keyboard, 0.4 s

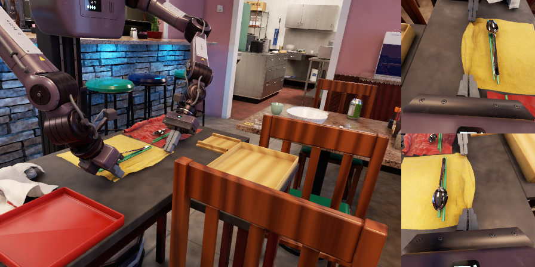R -188 362 682, 33 76 55, 86 0 -52, 2. L -75 362 869, -33 76 -56, -85 1 52, 2. Base. Camera 379, 3 33 94, 100 -8 0

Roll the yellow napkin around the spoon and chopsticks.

R> a1 r3 L> a1 r4 w1 i1
